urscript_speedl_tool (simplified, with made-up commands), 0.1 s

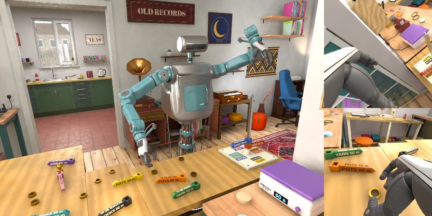R -56 515 843, 53 84 -13, -24 0 -97, 28, tips 16 17 107, 16 77 108, 6 43 75. L 593 64 1183, 0 100 0, -41 0 91, 96, tips 15 12 123, 21 -106 124, 4 -106 125. Base. Camera 559, -1 26 97, 100 3 0

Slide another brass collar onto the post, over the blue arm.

right: speedl(in_tool([-0.058, 0.031, -0.026, 0.00, 0.00, 0.00]), a=5)
right: rq_move(180)
right: set_thumb([0.000, 0.000, 0.000])
right: set_index([0.000, 0.000, 0.000])
right: set_middle([0.000, 0.000, 0.000])
left: speedl(in_tool([0.000, 0.000, 0.000, 0.00, 0.00, 0.00]), a=5)
left: rq_move(0)
left: set_thumb([0.000, 0.000, 0.000])
left: set_index([0.000, 0.000, 0.000])
left: set_middle([0.000, 0.000, 0.000])
set_base([0.000, 0.000, 0.00])
